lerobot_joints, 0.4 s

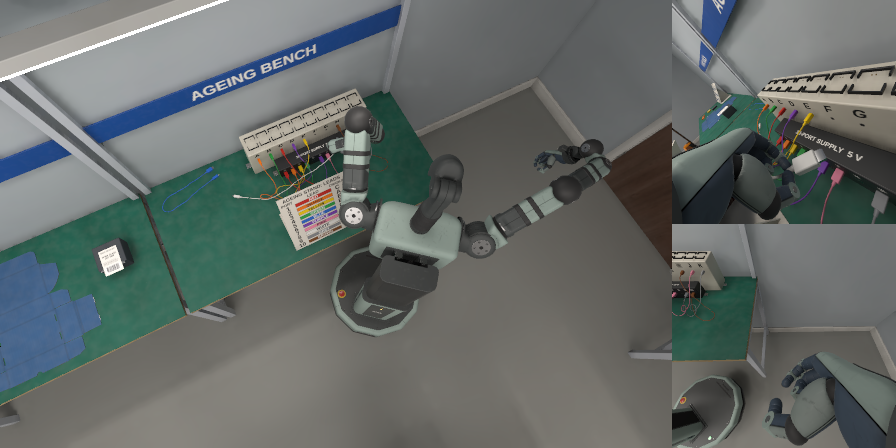R joints 137 38 -28 61 -63 -73 21, 445 -424 1154, -56 42 -71, 82 18 -54, 10, tips 15 24 91, 14 56 92, 5 36 62, -8 34 55. L joints 130 12 13 117 58 -9 102, 423 362 1000, 22 8 -97, 35 -94 0, 0, tips 13 -30 90, 16 -43 92, 6 -38 53, -8 -36 47. Torso joints 825. Base. Camera -380 202 2523, 30 5 -95, 23 -97 2
{"right_j1.pos": 137.5, "right_j2.pos": 38.1, "right_j3.pos": -27.8, "right_j4.pos": 61.2, "right_j5.pos": -63.0, "right_j6.pos": -72.6, "right_j7.pos": 21.1, "right_grip.pos": 12, "right_thumb_x.pos": 14.7, "right_thumb_y.pos": 23.7, "right_thumb_z.pos": 90.7, "right_index_x.pos": 14.3, "right_index_y.pos": 55.6, "right_index_z.pos": 92.1, "right_middle_x.pos": 5.3, "right_middle_y.pos": 36.4, "right_middle_z.pos": 62.2, "right_ring_x.pos": -8.2, "right_ring_y.pos": 33.9, "right_ring_z.pos": 55.4, "left_j1.pos": 129.8, "left_j2.pos": 11.8, "left_j3.pos": 13.2, "left_j4.pos": 116.6, "left_j5.pos": 57.9, "left_j6.pos": -9.5, "left_j7.pos": 102.1, "left_grip.pos": 0, "left_thumb_x.pos": 12.7, "left_thumb_y.pos": -30.4, "left_thumb_z.pos": 90.4, "left_index_x.pos": 15.9, "left_index_y.pos": -42.9, "left_index_z.pos": 92.2, "left_middle_x.pos": 5.8, "left_middle_y.pos": -37.6, "left_middle_z.pos": 53.4, "left_ring_x.pos": -8.3, "left_ring_y.pos": -35.8, "left_ring_z.pos": 47.0, "t1.pos": 825.1, "forward.pos": 0.0, "left.pos": 0.0, "turn_left.pos": 0.0}

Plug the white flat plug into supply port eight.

{"right_j1.pos": 137.6, "right_j2.pos": 37.8, "right_j3.pos": -28.1, "right_j4.pos": 61.5, "right_j5.pos": -63.1, "right_j6.pos": -72.3, "right_j7.pos": 21.1, "right_grip.pos": 12, "right_thumb_x.pos": 14.7, "right_thumb_y.pos": 23.7, "right_thumb_z.pos": 90.7, "right_index_x.pos": 14.2, "right_index_y.pos": 55.3, "right_index_z.pos": 92.1, "right_middle_x.pos": 5.0, "right_middle_y.pos": 36.2, "right_middle_z.pos": 61.9, "right_ring_x.pos": -8.2, "right_ring_y.pos": 34.0, "right_ring_z.pos": 55.1, "left_j1.pos": 117.0, "left_j2.pos": 8.9, "left_j3.pos": 17.3, "left_j4.pos": 101.5, "left_j5.pos": 60.5, "left_j6.pos": -25.8, "left_j7.pos": 113.2, "left_grip.pos": 0, "left_thumb_x.pos": 14.9, "left_thumb_y.pos": -36.2, "left_thumb_z.pos": 88.1, "left_index_x.pos": 17.0, "left_index_y.pos": -37.2, "left_index_z.pos": 88.8, "left_middle_x.pos": 5.8, "left_middle_y.pos": -37.1, "left_middle_z.pos": 52.9, "left_ring_x.pos": -8.3, "left_ring_y.pos": -35.1, "left_ring_z.pos": 47.6, "t1.pos": 825.1, "forward.pos": -0.1, "left.pos": 0.2, "turn_left.pos": 0.0}
